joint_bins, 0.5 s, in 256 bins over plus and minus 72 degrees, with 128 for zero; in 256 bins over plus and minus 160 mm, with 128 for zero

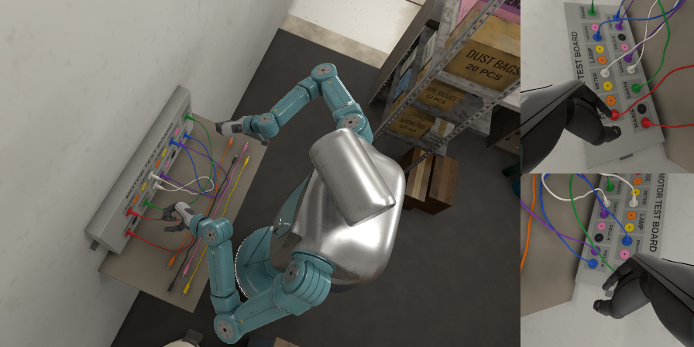R joints 56 60 -83 126 0 -64 25, 481 -261 169, 55 -50 -67, 69 72 3, 12, tips 15 28 124, 15 66 125, 6 43 74. L joints 25 32 -36 132 1 -81 -16, 480 197 226, 58 48 -66, -67 74 -4, 11, tips 15 -28 124, 15 -65 125, 6 -43 74. Torso joints 419. Base. Camera 225 421 1346, 3 -42 -91, -92 -37 14

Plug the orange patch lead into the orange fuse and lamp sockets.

115 111 130 118 118 94 149 31 128 128 128 128 128 128 128 128 128 111 127 131 127 101 118 149 30 128 128 128 128 128 128 128 128 128 128 128 128 128
